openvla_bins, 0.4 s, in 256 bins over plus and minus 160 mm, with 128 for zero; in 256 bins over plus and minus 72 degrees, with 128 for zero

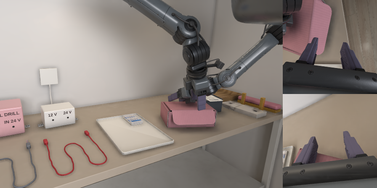R 174 26 1078, -53 28 80, 84 10 53, 61. L 216 28 805, 20 77 60, 13 59 -80, 54. Base. Camera 380, 3 -97 -26

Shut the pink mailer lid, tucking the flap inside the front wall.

132 131 130 117 131 128 165 128 128 128 128 128 128 146 128 128 128
